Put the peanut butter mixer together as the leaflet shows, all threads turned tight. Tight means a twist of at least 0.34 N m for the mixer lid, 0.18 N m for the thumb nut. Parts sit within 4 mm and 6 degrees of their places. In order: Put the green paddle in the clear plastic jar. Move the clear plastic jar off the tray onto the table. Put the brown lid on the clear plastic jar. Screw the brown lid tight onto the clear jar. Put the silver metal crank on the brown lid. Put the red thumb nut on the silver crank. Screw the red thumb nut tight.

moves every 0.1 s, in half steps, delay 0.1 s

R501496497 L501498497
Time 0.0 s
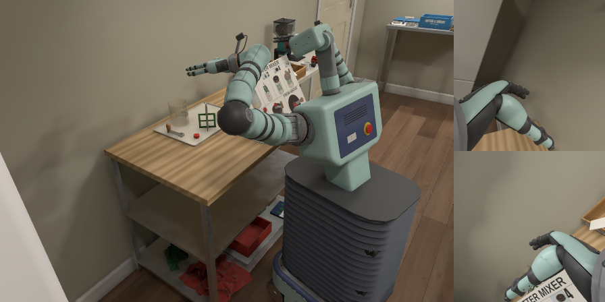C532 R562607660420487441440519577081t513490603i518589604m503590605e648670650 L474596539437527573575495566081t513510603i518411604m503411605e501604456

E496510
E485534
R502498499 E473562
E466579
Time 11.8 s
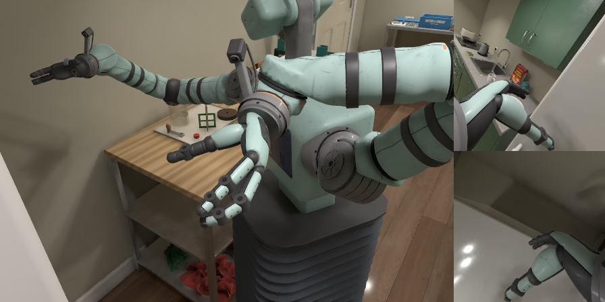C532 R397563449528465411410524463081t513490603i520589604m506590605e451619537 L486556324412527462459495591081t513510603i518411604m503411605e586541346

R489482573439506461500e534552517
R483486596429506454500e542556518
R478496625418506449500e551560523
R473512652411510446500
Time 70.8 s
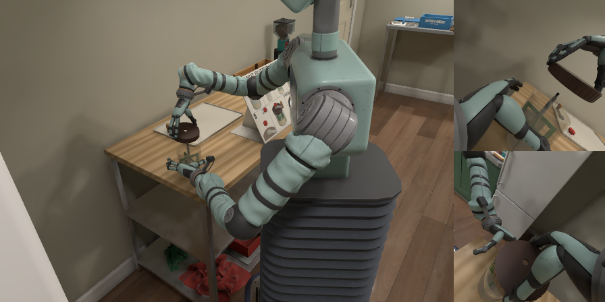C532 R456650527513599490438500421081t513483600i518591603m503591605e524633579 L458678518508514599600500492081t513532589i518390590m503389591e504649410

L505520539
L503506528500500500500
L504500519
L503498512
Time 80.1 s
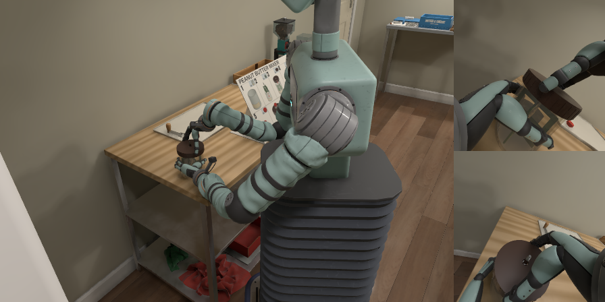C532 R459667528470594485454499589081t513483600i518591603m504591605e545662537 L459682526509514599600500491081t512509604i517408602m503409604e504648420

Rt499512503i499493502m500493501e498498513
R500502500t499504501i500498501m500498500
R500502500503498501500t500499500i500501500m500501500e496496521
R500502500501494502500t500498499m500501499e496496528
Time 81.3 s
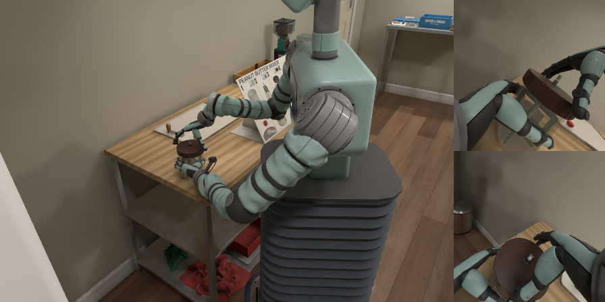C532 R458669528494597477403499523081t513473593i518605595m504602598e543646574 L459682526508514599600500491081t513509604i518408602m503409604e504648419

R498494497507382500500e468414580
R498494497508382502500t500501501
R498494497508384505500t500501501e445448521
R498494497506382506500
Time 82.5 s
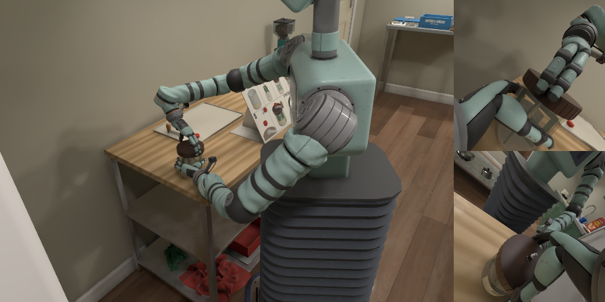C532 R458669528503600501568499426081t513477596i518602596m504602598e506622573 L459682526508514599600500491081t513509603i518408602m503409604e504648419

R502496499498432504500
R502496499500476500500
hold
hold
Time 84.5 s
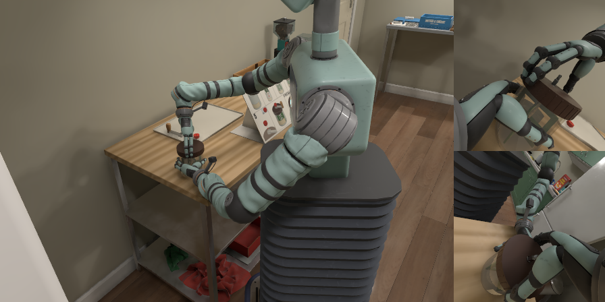C532 R459669528500600500492500400081t513488601i519596600m503595602e521628581 L459682526509514599600500491081t513509604i518408602m503409604e504648419

R502500496501616502500
R502500496501616502500t500523504e554536493
R502500496501616502500
R501500497501616502500e523564444
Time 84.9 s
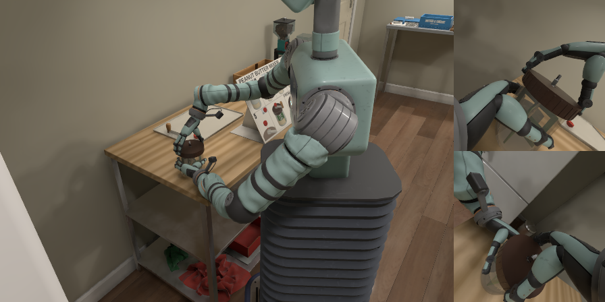C532 R459669527500600500412500452081t513487601i519595600m504595602e538637582 L459682526509514599600500491081t513509604i517408602m503409604e503648419

R501498497500618500500 Lt501481503i500514504m500509502
R501498497500618500500
R498500497503618501500e485580355
R501500497504610500500
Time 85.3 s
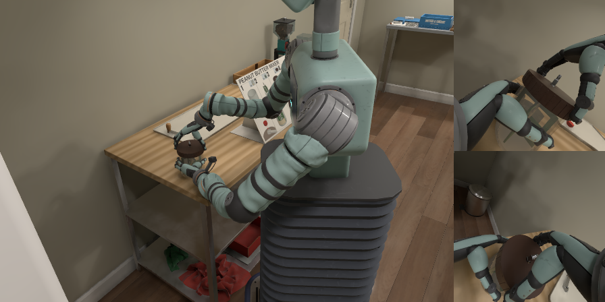C532 R459669527499600498407500538081t513486601i519594601m503594602e538654559 L459682526509514599600500491081t513509604i518408602m503409604e503648420

R502498496503568498500
R502498496503524498500
hold
hold
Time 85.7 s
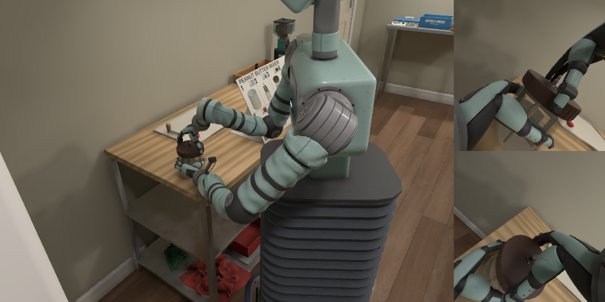C532 R459669527500600499424500564081t513486601i519595601m503594602e537658544 L459682526509514599600500491081t513509603i518408602m503409605e504648419

Rt500519504i498489504m501494501
Rt500506502i499496502m500498501
R499498498502496499500t500499500i500500499m500501500
R499498498502492499500t500499499i500501499m500501499
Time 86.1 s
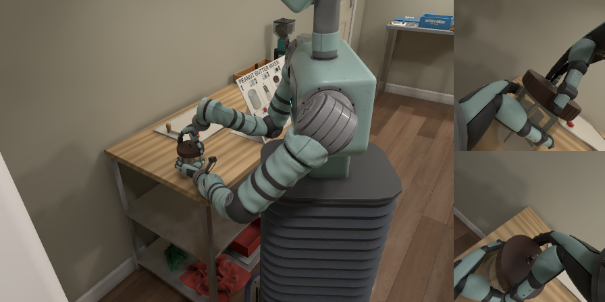C532 R459669527500600500423500564081t513484601i519596600m503595602e536658544 L459682526509514599600500491081t513509603i518408602m503409605e504648420

R502498499502486499500t500499499i500502498m500502498
R503498498500478500500t500500499i500503498m500503498
R502498499500462500500t499496497i500506496m500506496e502478569
R502498499500444500500t499493495i500504497m500505497
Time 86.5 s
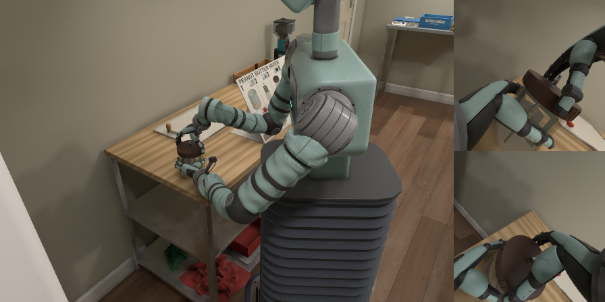C532 R459669527500600500416500554081t514482599i519598598m503597600e537657548 L460682526508514599600500491081t513509603i518408602m503409605e504648419

R503498501500416500500t499493495i499502499
R503498501499394498500t500497497
R503498501499384498500t500501500
R503496501499380498500e493420586
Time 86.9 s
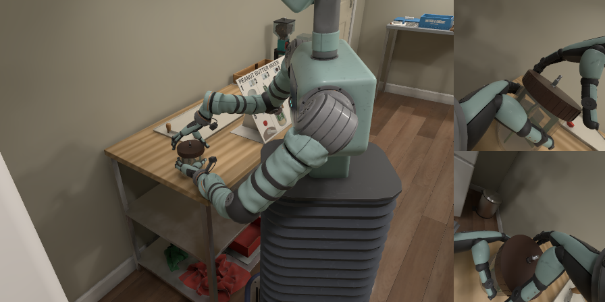C532 R459670527500600501402500480081t513476595i518601597m503602598e538641578 L460682526508514599600500491081t513510603i518409603m503410605e504648419

R502494499500380500500t500501501
R500494500498382501500e460444531
R498496501497384499500i500501500
R499496498497382499500e430474484
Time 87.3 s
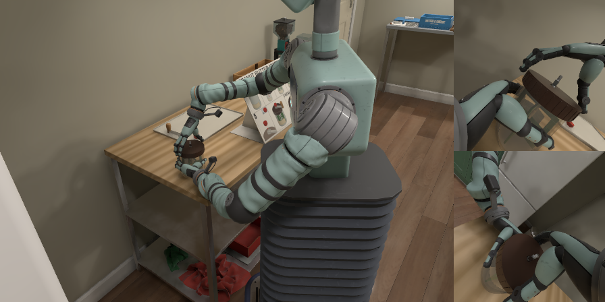C532 R459670528500600501454501411081t513477596i518601597m503602598e530629585 L459682526508514599600500491081t513510603i518409603m503410605e504648419

R498494497499380498500
R500494496499380498500
R501494495499382498500
R500494496500382500500
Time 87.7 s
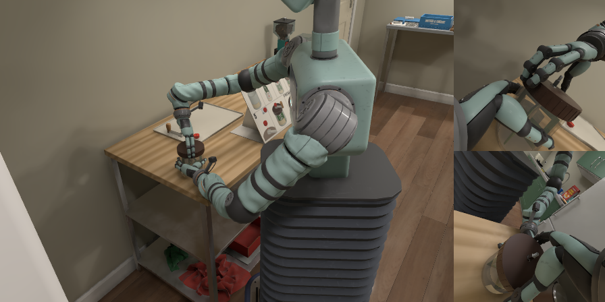C532 R459670528500600500529500404081t513477596i518602597m503602598e517625580 L459682526508514599600500491081t513510603i518409603m503410605e504648419

R500494496500380500500
R501494497500388500500
R501494497500430500500
R502496496502474499500
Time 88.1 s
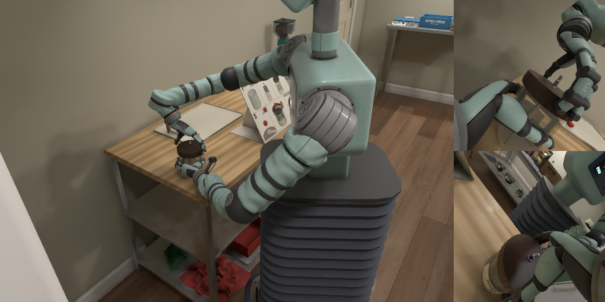C532 R458669528500600500591500458081t513477596i518602597m503602598e499618568 L459682526508514599600500491081t513510603i518409603m503410605e504648419

hold
R502496499
Rt500502502i500495503m500498502
R503496498t500505503i500493504m500496503
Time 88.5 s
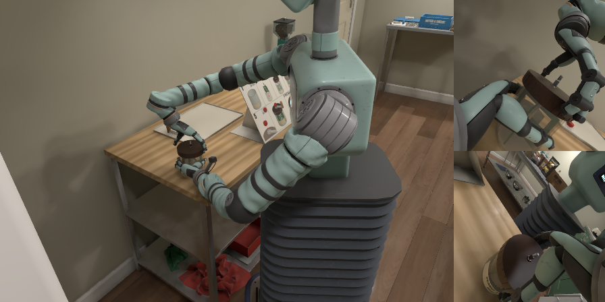C532 R458669528500600500592500460081t513477596i518601597m503601598e499617567 L460682526508514599600500491081t513510603i518409603m503410605e504648419

R505496497i500493504m500495503
R505498497500502500500i500499500m500495503
R503498498500504500500t500502501m500495503
R502498499500506500500t500502501i500501499m500496503
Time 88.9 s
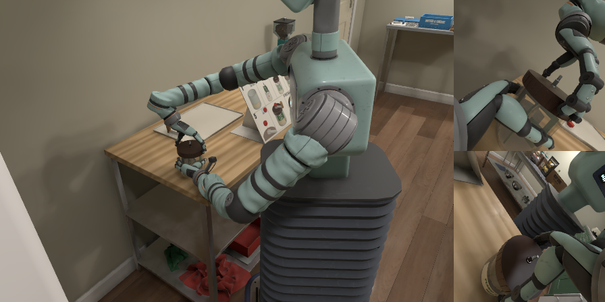C532 R459669527500600500591500459081t513482599i518598599m503596602e499617567 L459682526508514599600500491081t513510603i518409603m503410605e504648419

R502498499500510500500t500502501m500499500
R502496499501520502500t500502502
R501496497501532502500t500502502i500501500e518516510
R501498497500534500500t500503502
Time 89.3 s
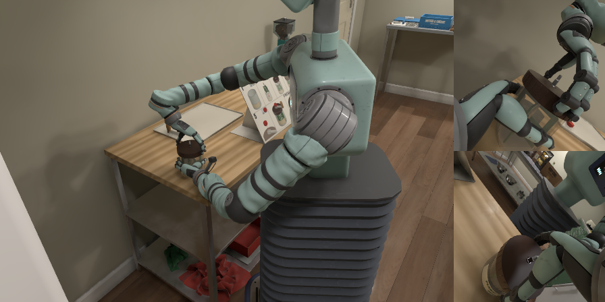C532 R459669527500600501586500449081t513483600i518598599m504596602e500618569 L459682526509514599600500491081t513510603i518409603m503410605e504648419

R503498498500538500500i500499500m500499500
R504498500500566500500t501512503i500493502m500496501
R504500500498598501500t502522505i500488505m500492502
R504500500498614501500t503529504i499485505m500489502
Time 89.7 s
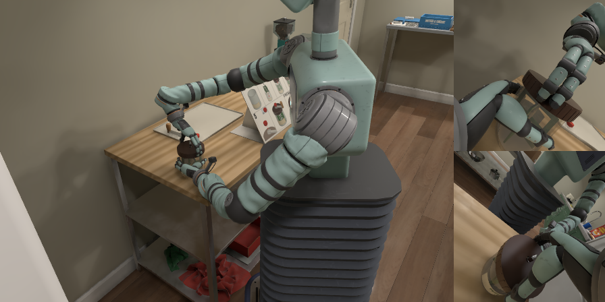C532 R459669527500600501557501418081t511485601i518596599m504595602e507622573 L459682526509514599600500491081t513510603i518409603m503410605e504648419

R504498500500618500500
R503500498500618500500i499485504e585528537
R502500496498618501500t503526504m500489502
R502500496499618503500e570524516 Lt500479503i499512503m500507500
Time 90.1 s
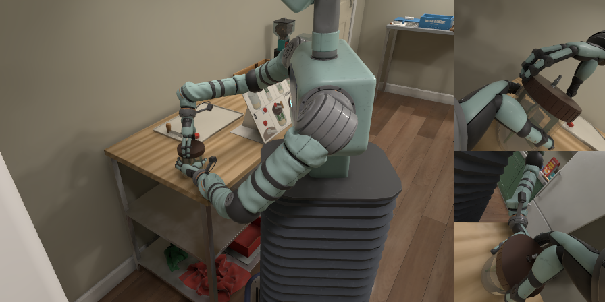C532 R459670528501600500462501408081t513487601i518596600m503595602e529628585 L460682526509514599600500491081t513510603i518409603m503410605e504648419

R504500495501616502500
R504500495500618500500e539550476
R501498495498614501500
R500498496501590502500
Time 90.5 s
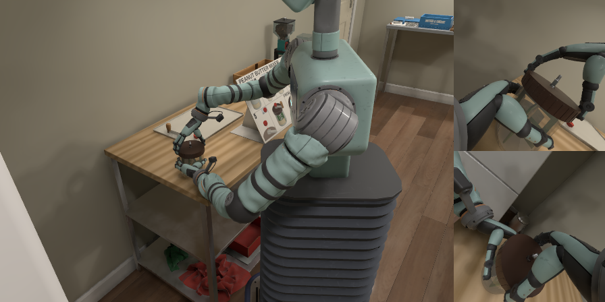C532 R460670527501600499405500469081t513487601i518596600m503595602e537637581 L460682526509514599600500491081t513509603i517409602m503409604e504648419

R500498496501558502500
R501498497501530502500
hold
Lt501480503m500509501
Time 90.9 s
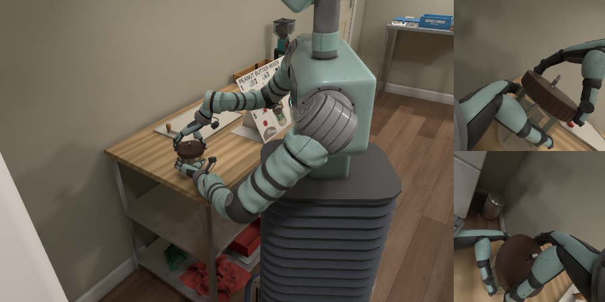C532 R459670527500600499400500496081t513487602i518596600m503594602e538642576 L459682526509514599600500491081t512509603i517408602m503409604e503648419

hold
Rt500526504i499486504
hold
R501498497500504500500
R501498497500522500500
R501498497501540502500
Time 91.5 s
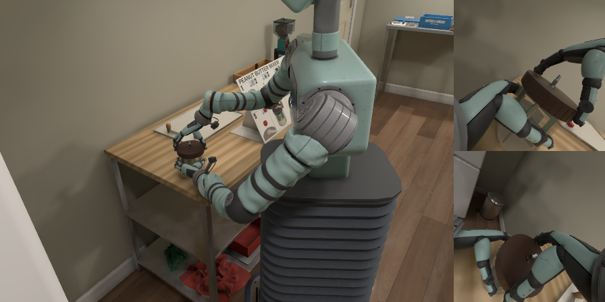C532 R459670527501600499400501500081t512487602i518596600m503595602e537644574 L459682526509514599600500491081t512509603i517408602m503409604e503648419

R502498496501550502500
R501498497501548502500
R501498497501530502500
hold
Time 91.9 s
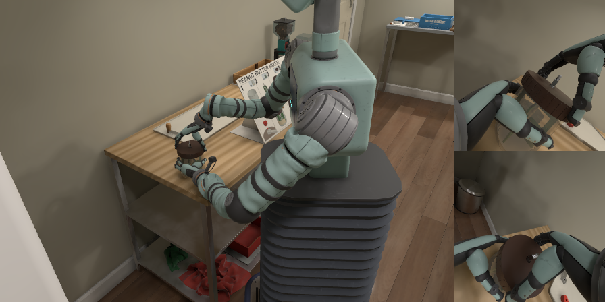C532 R459670527500600499405500531081t510487601i518595600m504595602e536650564 L459682526509514599600500491081t512509603i517408602m503409604e503648419

Rt505527504m500489502
R502498499502502499500
Rt507527504
hold
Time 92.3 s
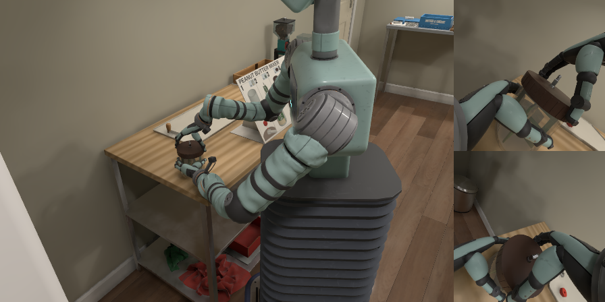C532 R460670527500600500406500533081t509487601i518595600m504595602e536651564 L459682526509514599600500491081t512509603i517408602m503409604e503648419

R502498499501506502500
R500498500500532500500
R499498498500552500500
R501498497501540502500t507526504i497486504
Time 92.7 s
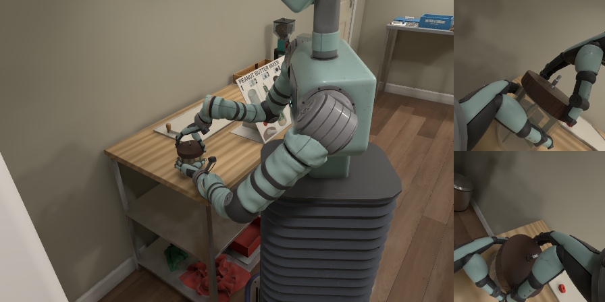C532 R460670527500600500409501542081t511487602i519596600m504595602e536653560 L459682526509514599600500491081t512509603i517408602m503409604e503648419

R501498497501518502500
hold
Rt510526504i496486504m498488502
Rt508520504i497490503m499491502 Lt502485503i500510503m500507501
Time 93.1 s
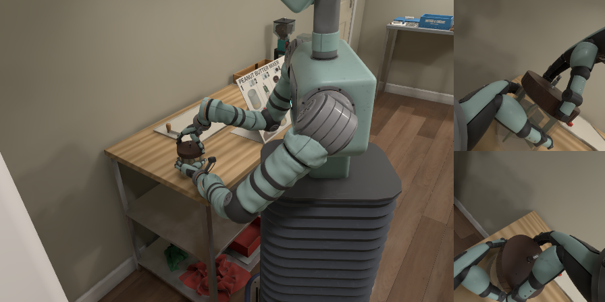C532 R460670527500600500417500556081t509487601i519595600m504595602e536656552 L460682526510514599599500490081t512509603i517408602m503409604e503648419

Rt503506502i499497501m500497501 Lt501495501i500503501m500502500
R500496500t500499500i501500500m501501500 L502498496t500501500i500499500m500499500
Rt500499499i500501499m500501499 Lt500501500i500499499m500499499
Rt500499499i500502498m500502498 L501498497t500502500i500499499m500499499
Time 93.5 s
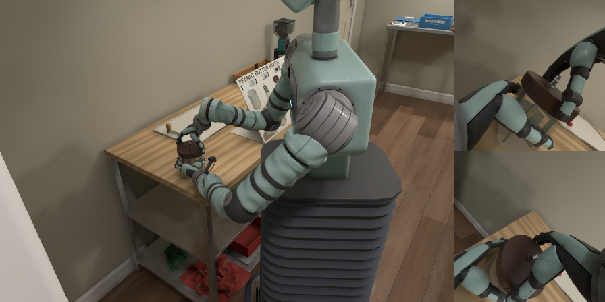C532 R460670527500600500417500556081t509485601i519596600m505596602e536656552 L460682526510514599600500490081t512510603i517406602m503408604e503648419

Rt501499499i500503498m500503498 Lt500501499i500498498m500498498
Rt499496498i500507496m500506496 Lt500504498i500494496m500494496
Rt502492495i499508495m499506496 Lt501511494i500488492m500488492
Rt501493496m499504497 Lt501518488i500486490m500488491
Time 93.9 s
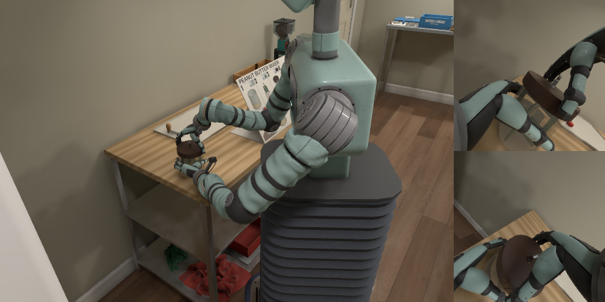C532 R459670527500600500418500557081t509481599i519601596m504600599e536656552 L460682526509514599600500491081t512515601i517402599m503403601e504648419

Rt501496497i499502499 Lt500514490m500489492
Rt502499499i499498502 Lt500507494m500494496
Lt500501498m501498499
Rt502500500 Li500501501
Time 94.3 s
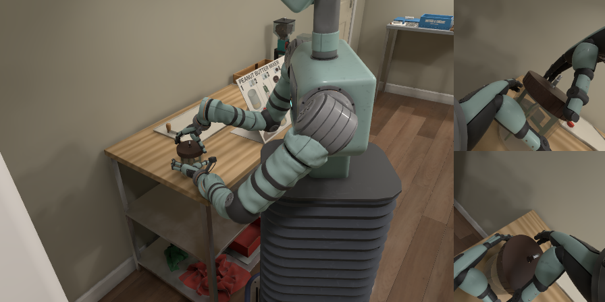C532 R459670527500600500418500557081t511476595i518604595m504603597e536656552 L459682526508514599600500491081t512530591i517390590m503391592e504648419

Li500502502
R502494499
R502480499 L502496496
R502464499 L501496495
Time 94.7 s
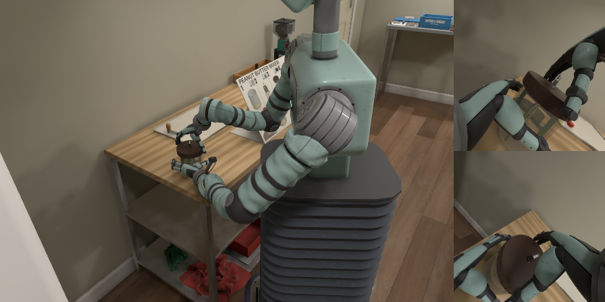C532 R459669527500600500418500557081t512476595i518603596m504603597e535656551 L459682526508514599600500491081t513530591i517392591m504391592e504648419

R499448503502502503500 L500494484
R495440515502506508500e480498486 L500490472
R485446542504516519500e487488522 L499482459e501506455
R476456568506526529500e497482553 L499470452500498500500e508508444
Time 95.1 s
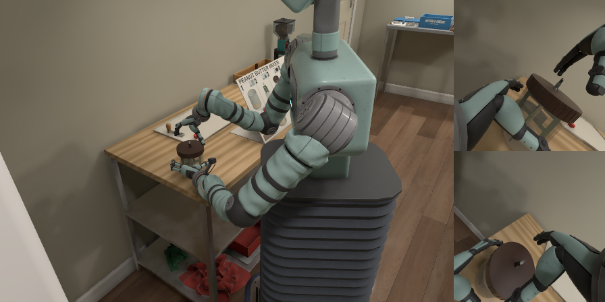C532 R458658530495600501420496560081t512476595i518603596m504603597e532656549 L459681522508514599600500491081t513530591i517392592m504391592e504649413

R468468587504530537500 L504446456500494500500e512508439
R464478596503532540500 L511428463501494502500
R462480600502534538500 L521432476501496502500
R462482600500534531500e504474546 L526446485500496500500
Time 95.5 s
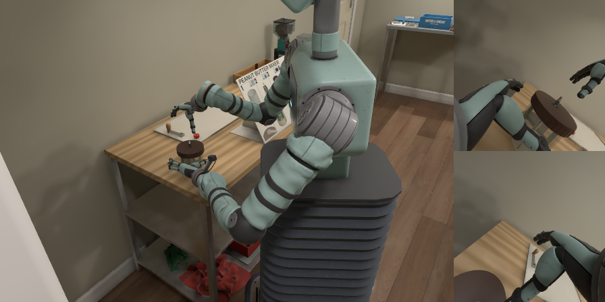C532 R450652550470595507440475576081t512476595i518603596m504603597e535650564 L460670513505514599600500495081t513530591i517392592m504391592e502648400

R461482598497532523500e493474535 L523464491
R459482599496532516500e478476522 L516476495
R458482597493534509500e464478510 L511484496502500499500
R460480596494532501500e454474504 L507488496
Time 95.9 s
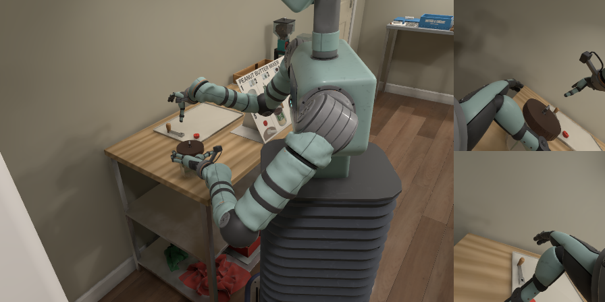C532 R440649572458590514466470589081t512476595i518603596m504603597e530645569 L464663511503514599600500497081t513530591i517392592m504391592e500645397

R467482581495528499500e455474503
R474486562496522500500 L503496498
R483490541497516499500
R489492525499510498500
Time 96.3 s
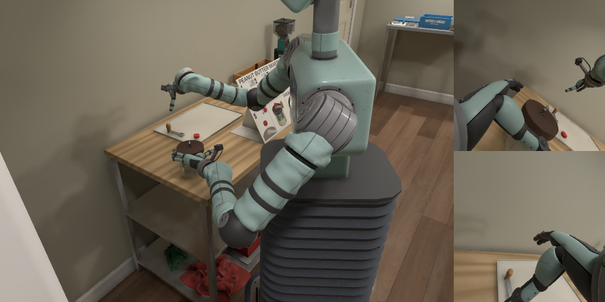C532 R433646589461590518483474595081t512476595i518603596m504603597e522640570 L464662511503514599600499497081t513530591i517392592m504391592e500645397

R494494513500506500500
R499498505
R501498502
hold
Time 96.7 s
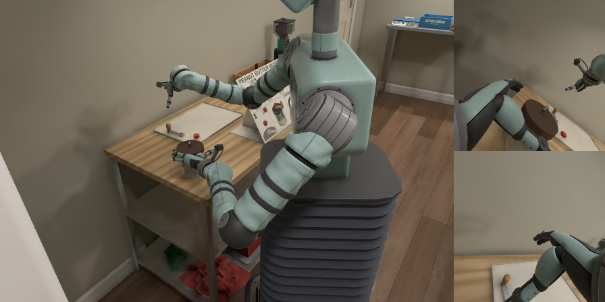C532 R431646592462591519487475596081t512476595i518603596m504603597e521639570 L464662511503514599600500497081t513530591i517392592m504391592e500645397

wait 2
Ri500499500
Rt500503502i501496503m500498501
Rt500507505i502491506m501494504
Rt498512507i502487508m502489507
Rt501511506i502490506m502489507
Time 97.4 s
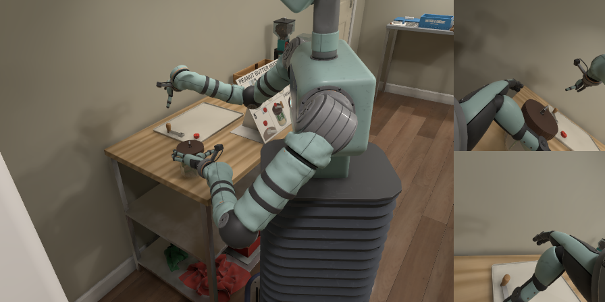C532 R431646592462591519487474596081t512480599i519597600m504600599e521639570 L464662511503514599600500497081t513530591i517392592m504391592e500645397

Rt503507504i501494503
Rt501504501i500498501m500496502
hold
Rt499500500
